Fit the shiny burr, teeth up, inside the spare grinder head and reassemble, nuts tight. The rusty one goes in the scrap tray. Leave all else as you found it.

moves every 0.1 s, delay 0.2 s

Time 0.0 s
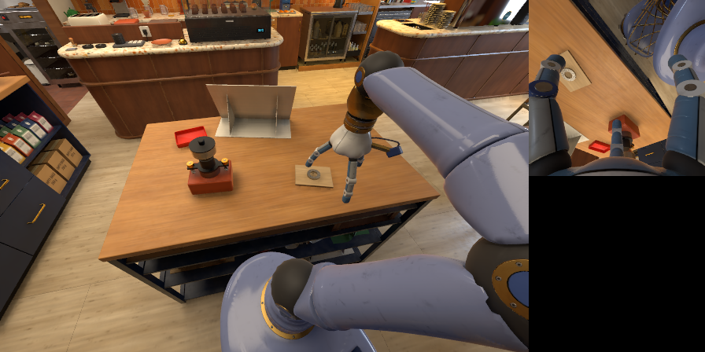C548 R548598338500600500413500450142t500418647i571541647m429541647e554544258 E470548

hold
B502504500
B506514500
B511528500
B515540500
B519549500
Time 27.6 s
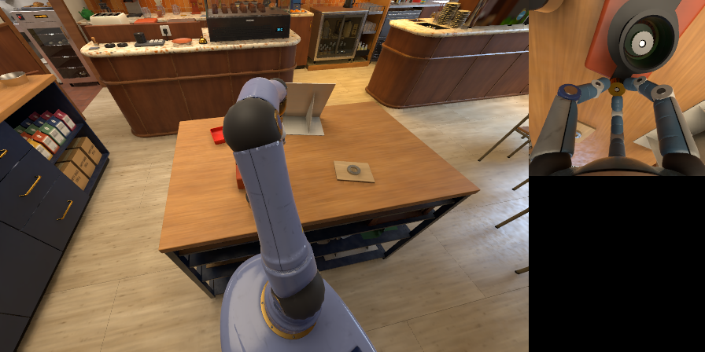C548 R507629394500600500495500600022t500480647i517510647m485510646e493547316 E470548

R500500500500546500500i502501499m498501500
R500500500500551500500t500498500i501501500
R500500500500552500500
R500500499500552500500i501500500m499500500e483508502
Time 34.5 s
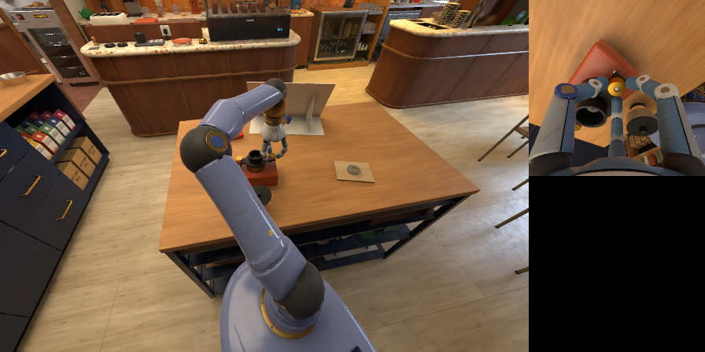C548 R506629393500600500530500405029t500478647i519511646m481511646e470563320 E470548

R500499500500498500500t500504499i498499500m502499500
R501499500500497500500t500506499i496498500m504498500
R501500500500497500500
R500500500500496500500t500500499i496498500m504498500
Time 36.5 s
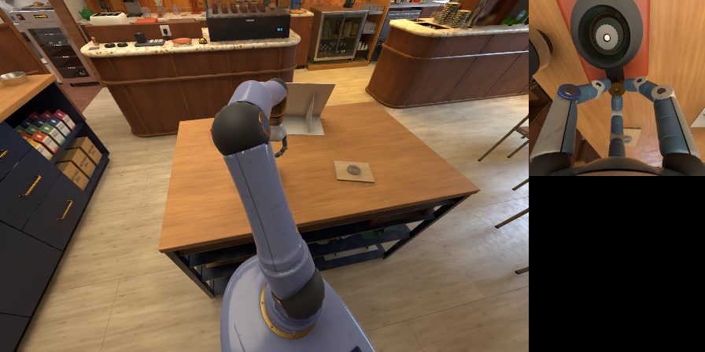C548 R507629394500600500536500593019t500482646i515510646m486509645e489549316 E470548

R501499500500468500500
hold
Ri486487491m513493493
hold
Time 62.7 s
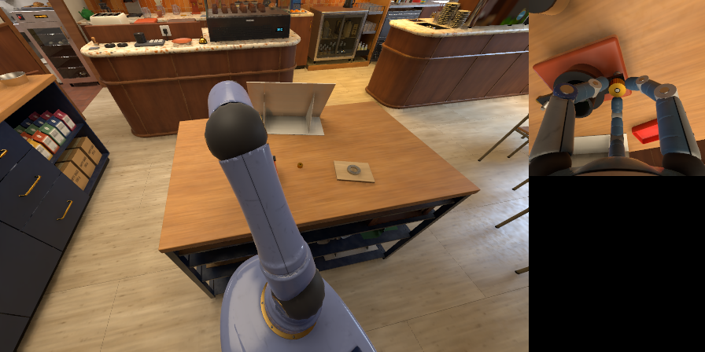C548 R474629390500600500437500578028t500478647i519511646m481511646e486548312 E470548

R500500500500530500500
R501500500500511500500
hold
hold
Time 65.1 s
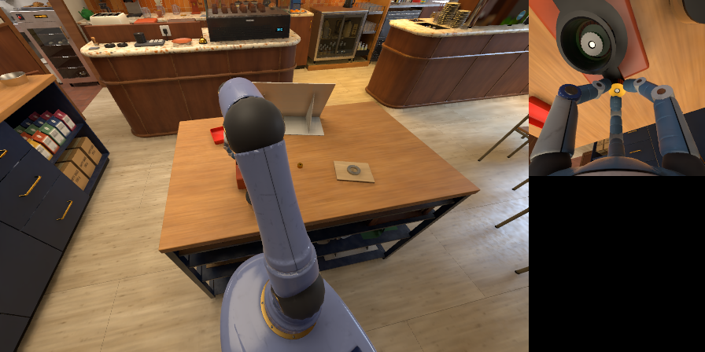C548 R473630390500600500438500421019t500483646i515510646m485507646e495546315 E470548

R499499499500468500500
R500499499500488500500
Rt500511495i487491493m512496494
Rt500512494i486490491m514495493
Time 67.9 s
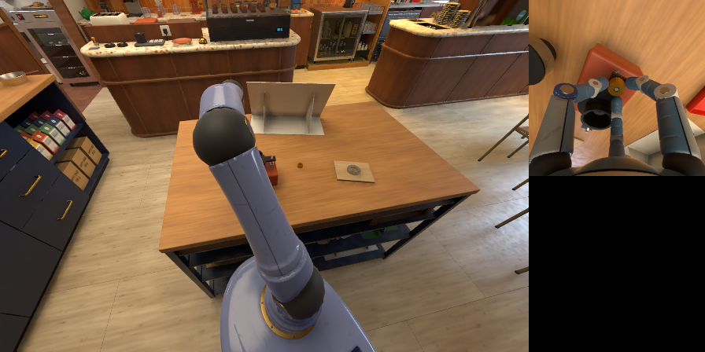C548 R474629390500600500488500599029t500478647i519511647m480511646e482549311 E470548

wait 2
R501501499
hold
R500500500
Rm500500501
hold
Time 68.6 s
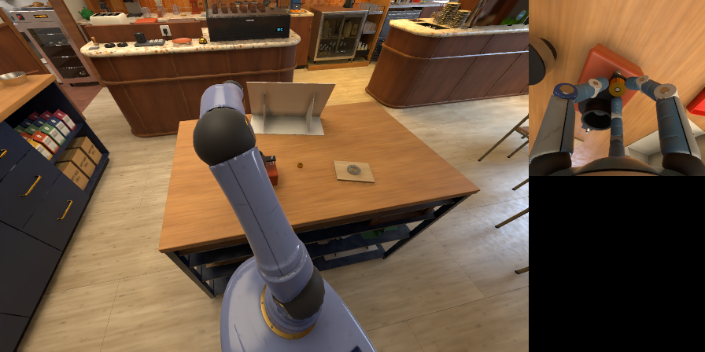C548 R474629390500600500488500599029t500478647i519511647m480511646e482549311 E470548

Rt500505500i496497500m504498500
R500500500500498500500m505497500
R500500500500497500500t500505500i496497500m505497500
R500500500500496500500t500501500i499499500m502499500
R500500500500494500500t500506497i493495496m506497496
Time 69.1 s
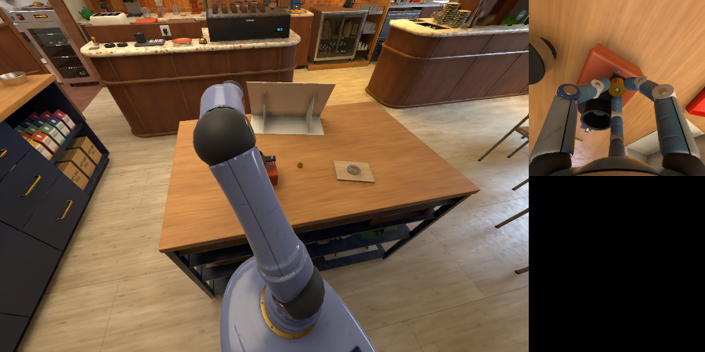C548 R474629390500600500486500599023t500481647i517510647m483510647e482549311 E470548

R500500500500491500500t500510495i488492493m510494494
R500500500500480500500i488492493m510494494
R501499500500463500500m510495495
R501499500500451501500t500509496i489491494m511495495
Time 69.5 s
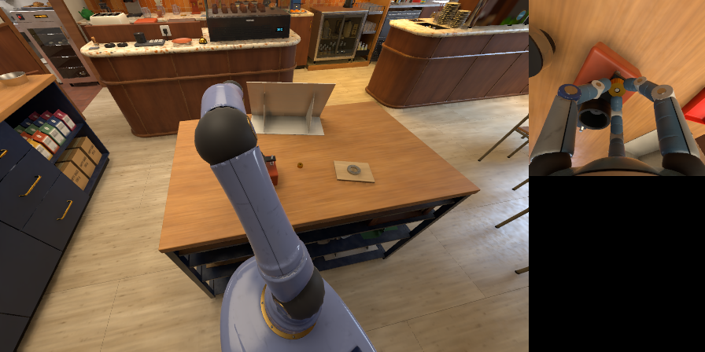C548 R474629390500600500475500597020t500482646i516510646m485508646e483548311 E470548

R500499500500447500500t500511495i487490492m513494493
R500499500500446500500t500512494i486489491m514493492
R500499499500445500500i485488491m515493492e508497501
R500499499500446501500
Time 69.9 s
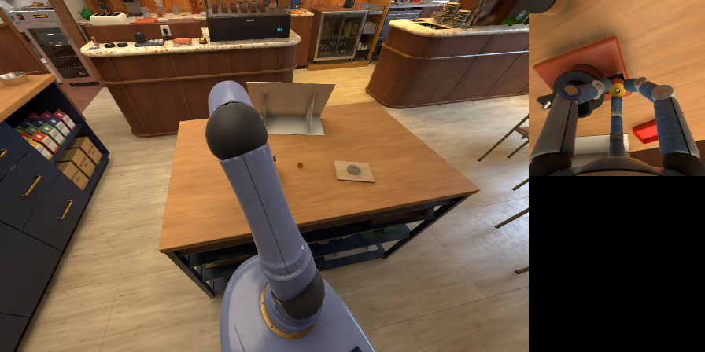C548 R474629390500600500412500548019t500483646i515510646m485508646e488547313 E470548

R500499500500446500500
R500499500501446500500
R500499500501446501500
R500499500500446501500
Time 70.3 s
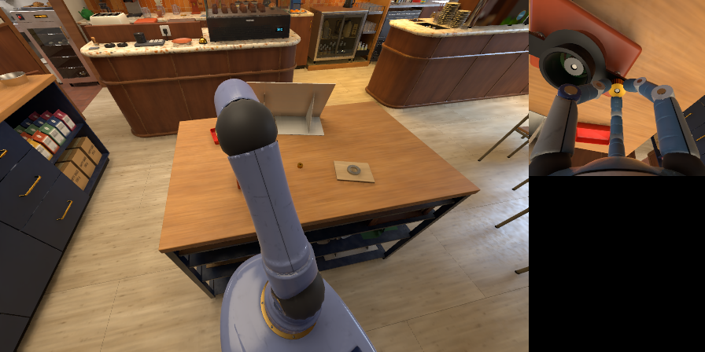C548 R474629390500600500402500480019t500483646i515510646m485508646e491546313 E470548

R500499500500446500500e506500502
R500499499500446500500
R500499499500446500500i486487491m516494492
R500500500501458500500
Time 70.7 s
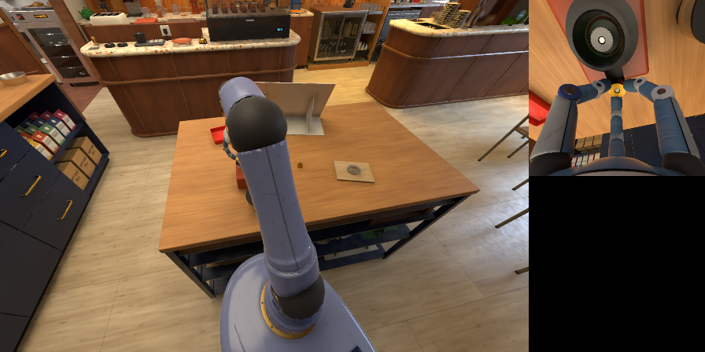C548 R474629390500600500455500411019t500482646i515510646m485508646e495546315 E470548

R500499500501480500500
R500499500500494500500
Rt500508497i491491495m510497496
hold
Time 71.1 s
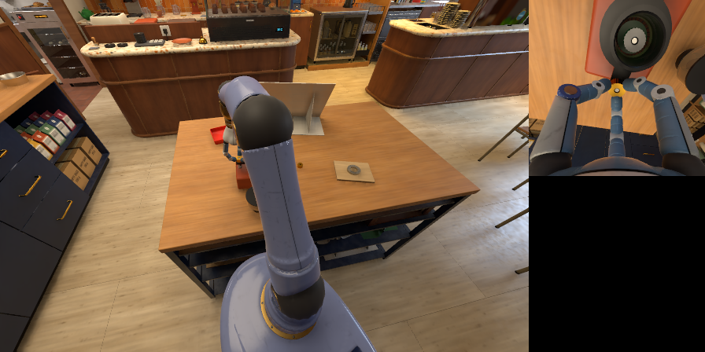C548 R473629390500600500492500400019t500482646i515509646m485508646e497545315 E470548

R500500500500502500500t500504499i495495498m505498498
R500500500500504500500t500501500i499500500m500499500
R500500500500510500500t500499500i500500499m499500500
R500500500500518500500t500499499i501501499
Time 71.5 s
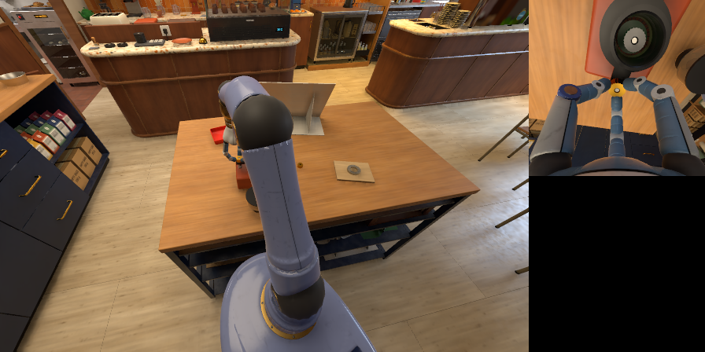C548 R473629390500600500491500400021t500482647i516510647m485509646e497546315 E470548

R501500500500529500500t500498499i501501499m499501499
R501500500500541500500i501501499m498501499
R500500500500549500500i501501500
R500500500499552500500e489501497
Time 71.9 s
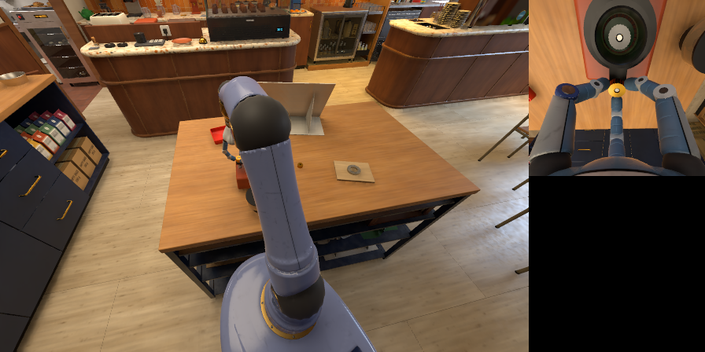C548 R474629390500600500450500413025t500479646i518511646m483510646e496546314 E470548

R501499500499552500500t500499500
R500499500500552500500i501500501m499501501
R500500500500552500500t500498501
R500500500500552500500m499501501
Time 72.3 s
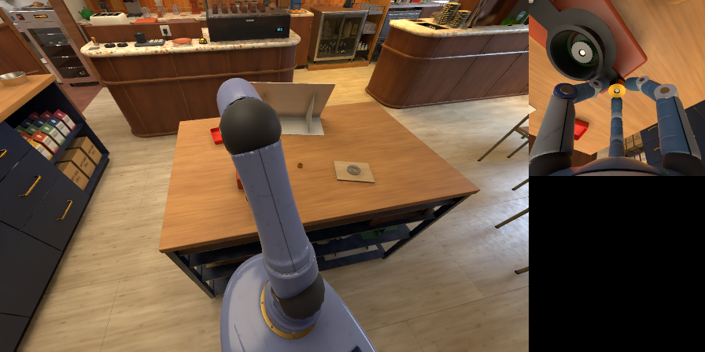C548 R474629390500600500404500473027t500478646i518511646m481510646e492546313 E470548

R501500500500552500500i501500500
R500499500500552500500
R500500500499552500500e488504498
R500500500499551500500
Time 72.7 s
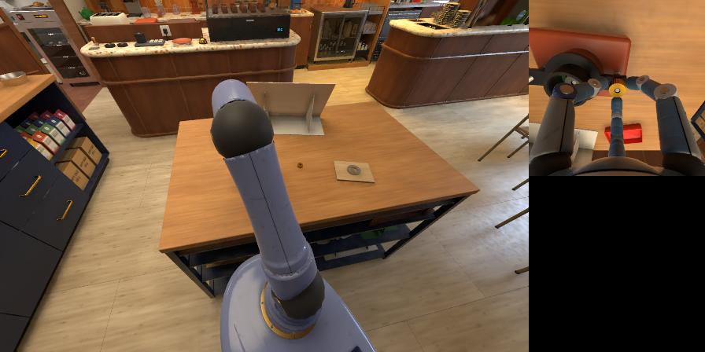C548 R474629390500600501408499540029t500477647i519511647m481511647e489546312 E470548

R500500500500552500500
R501499500500552500500
R501500500500541500500
R500500501500520500500
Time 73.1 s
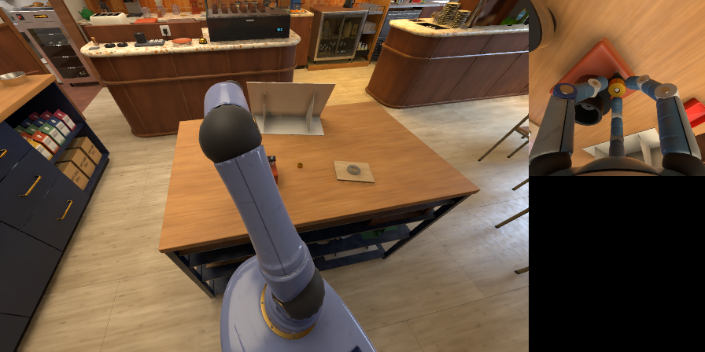C548 R474629390500600500462500592030t500477647i520511647m481511647e485548311 E470548

R501500500500505500500
R500499500
R500499500
R500500500t500506500i496497500m504498500
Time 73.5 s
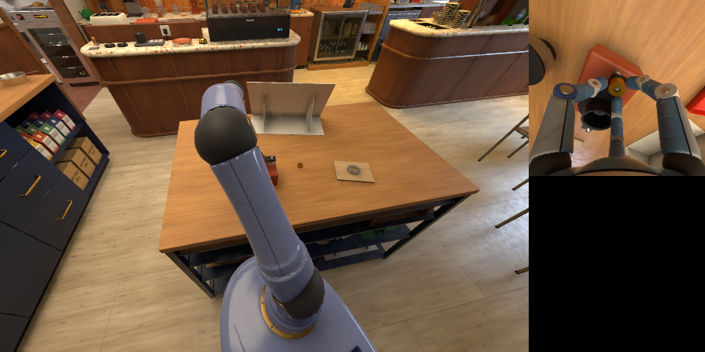C548 R474629390500600500489500599030t500477647i520511647m481511647e483548311 E470548

R500501500500498500500
R500500500500496500500t500506500i496498500m504497500
R500500500500496500500t500502500i499500500
R501500500500495500500t500506497i493496497m506497497
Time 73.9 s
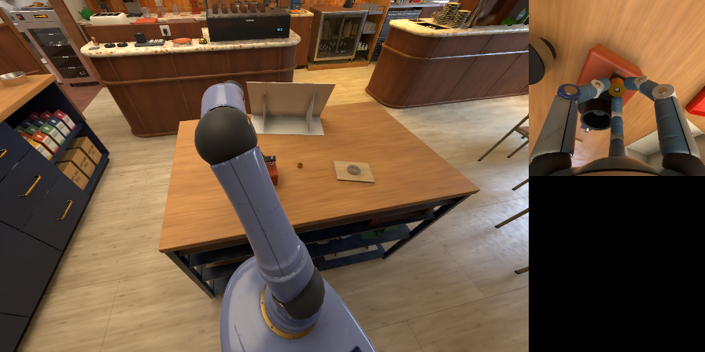C548 R474629390500600500486500599022t500481647i517510647m484510647e483548311 E470548

R501500500500492500500t500511494i488492493m511494493
R500500500500480500500t500510495m510494494
R500499500500462500500m509495495
R500499500500450500500i489492494m510495495e507498502
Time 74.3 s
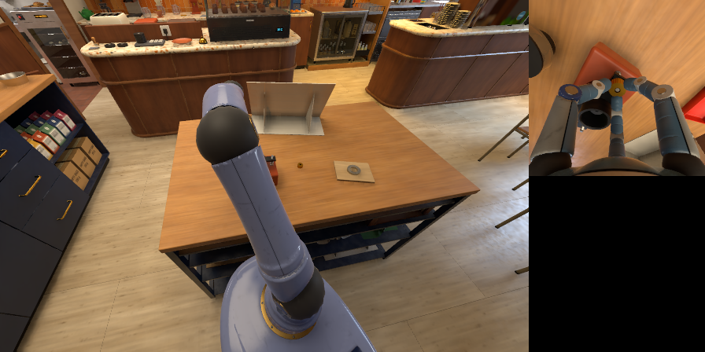C548 R474629390500600500470500595019t500483646i516510646m485508646e484548311 E470548

R500499500500446500500t500511495i487491493m512494494
R500499500500446500500t500512494i486489492m513493493
R500499499500446500500i485489491m514492492
R500499499501446500500t500512494
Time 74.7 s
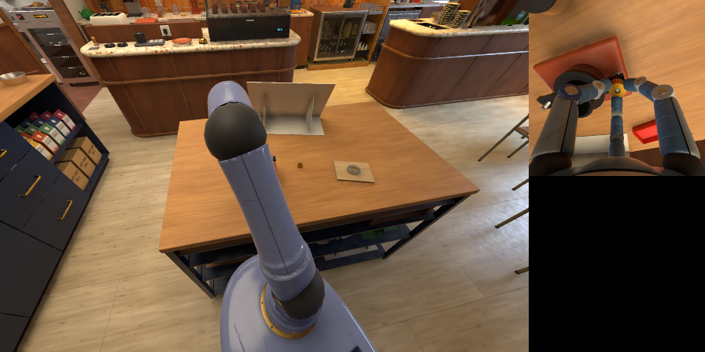C548 R474629390500600500417500556019t500483646i516510646m485509646e487547312 E470548

R500499499500445500500
R500499499500445500500
R500499499500446501500
R500499499500447501500e506499501
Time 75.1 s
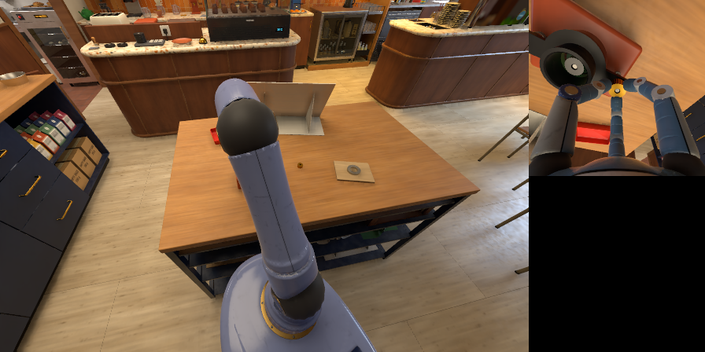C548 R474629390500600500405500470019t500483646i515510646m485508646e492546313 E470548

R500499499500446500500
R500499499501446500500i487488492m515494492
R500499499500446500500
R500499499500458500500
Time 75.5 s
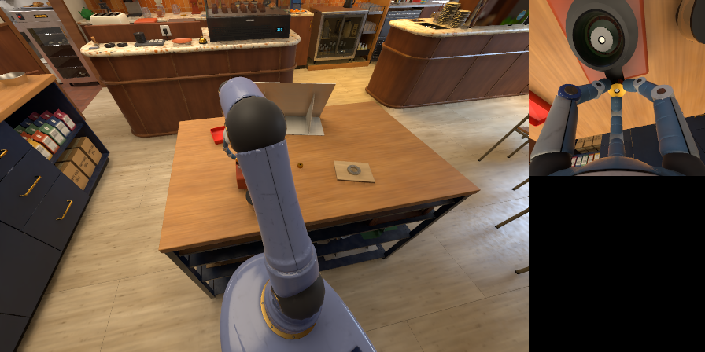C548 R474629390500600500446500416019t500483646i515510646m485508646e495546314 E470548

R500499499500479500500
hold
hold
R500499499500503500500t500510496i489492494m510495495
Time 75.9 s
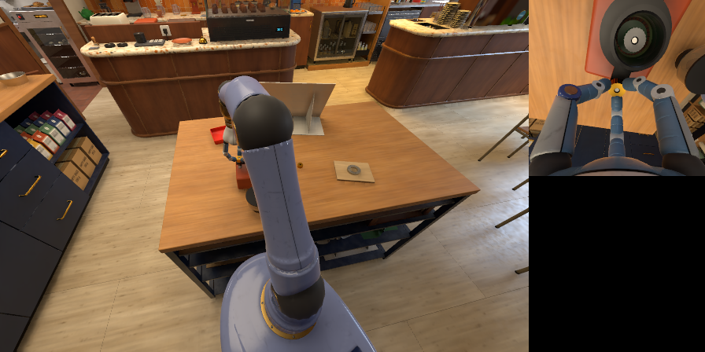C548 R473629390500600500493500400019t500482646i516508646m486508645e497545315 E470548

R500499499500507500500t500503499i496497499m504498499
R501499499500514500500t500499500i500501500m499500500
R501500500500522500500t500499500i501501500m499501500
R501500500500535500500t500499499i501501499m498501499
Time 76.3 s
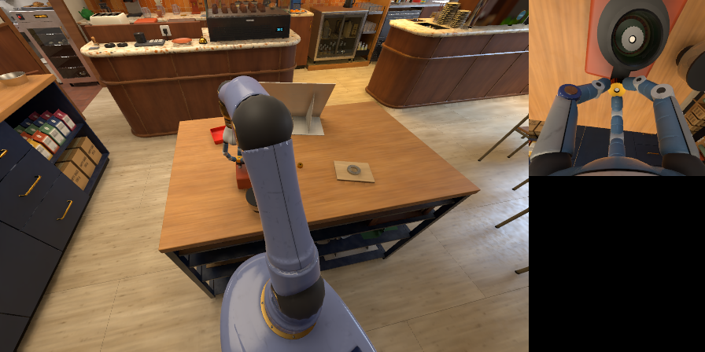C548 R473629390500600500482500402021t500481647i517508647m485509646e497545315 E470548

R500500500500547500500t500498499i502502499m498501499
R500500500499552500500i502502500
R500500500499552500500e489502497
R500500500500552500500t500499500
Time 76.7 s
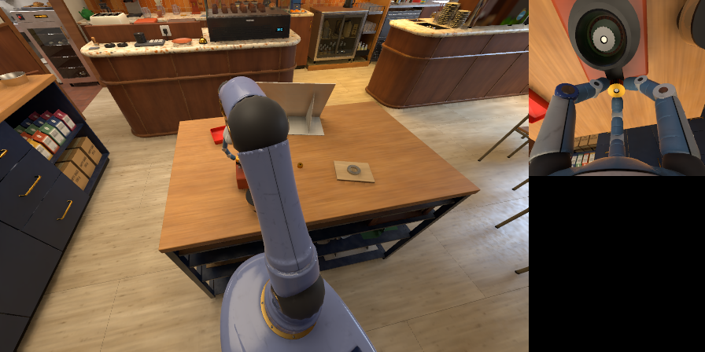C548 R473629390500600500435500424025t500479646i518510646m483511645e495545314 E470548

R500499500500552500500
R501499501500553500500m499500501
R501500501500552500500
R501500500500552500500
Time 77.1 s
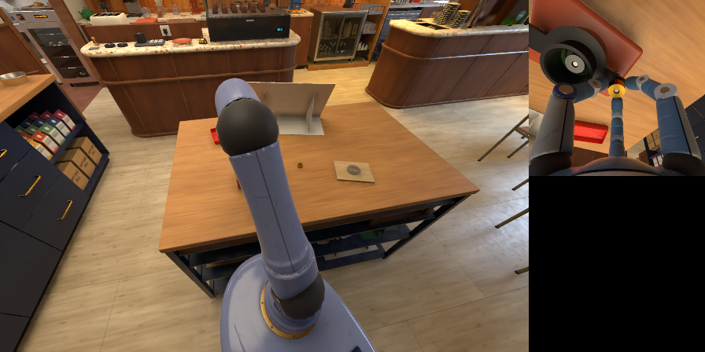C548 R474629390500600500400500492027t500478646i519511646m482511645e491546313 E470548

R501500500499552500500
R500500500499552500500m499501500e488504498
R500500500500551500500i501501500
R500499500500552500500t500499501
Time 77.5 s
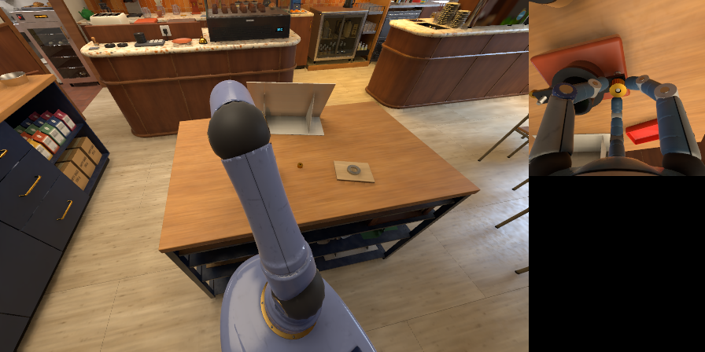C548 R474629390500600500423500564028t500478646i519511646m481511646e488547312 E470548

R501499500500549500500m499500501
R500500500500531500500
R500500500500511500500
hold
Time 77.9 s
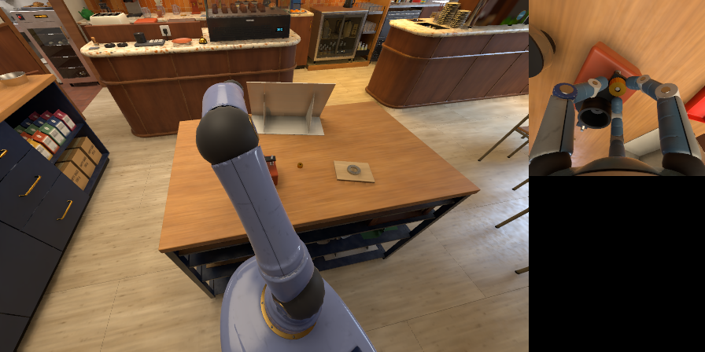C548 R474629390500600500485500599030t500477647i520512646m480512646e484548311 E470548

hold
R500500500500498500500t500504500i498499501m503498500
R500500500500496500500t500506500i496498501m505497500
R500500500500496500500i496498500
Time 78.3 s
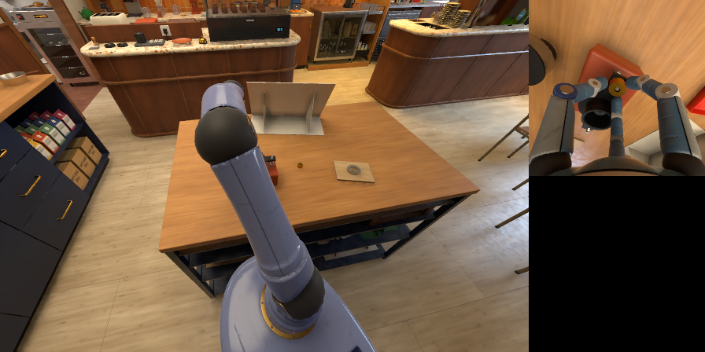C548 R474629390500600500488500599030t500478647i520511646m480511647e483548311 E470548

R500499500500496500500t500505500i495497500m505497500
R500499500500493500500t500503498i496497498m503498498
R500500500500487500500t500507496i491494495m508495495
R500500500500471500500t500511494i486491492m513493492
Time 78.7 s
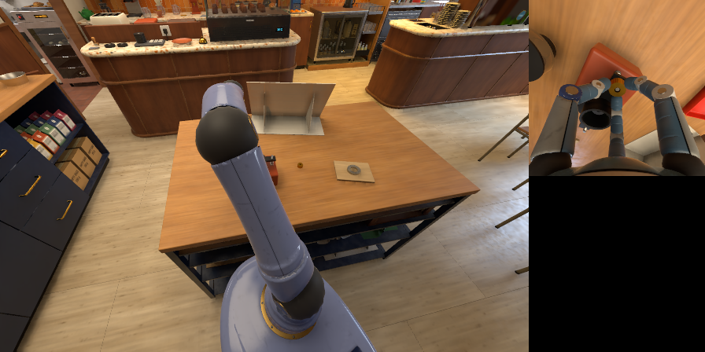C548 R474629390500600500482500598022t500482648i517510648m484509647e483548311 E470548

R500499500500456500500t500510496i489492494m512495494
R500499500500448500500t500510496i489492494m512495494e507498502
R500499500500446500500t500511495i487490493m514494493
R500499500500445500500t500512494i486489491m515493492
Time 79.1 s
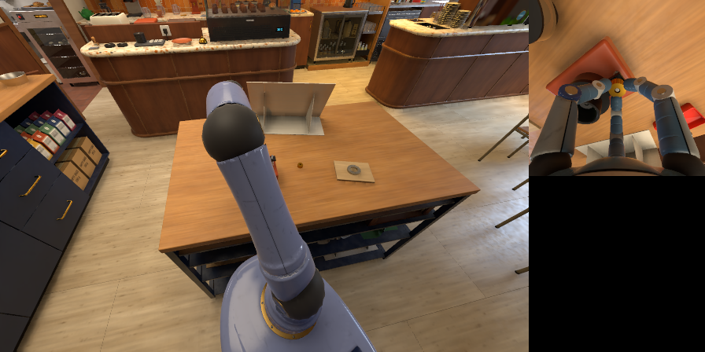C548 R474629390500600500431500572019t500483646i516510646m485508646e486547312 E470548

R500499500500445500500t500513494i485489491m516492491
R500499499500446500500
R500499499500446501500t500512494
R500499499500446501500
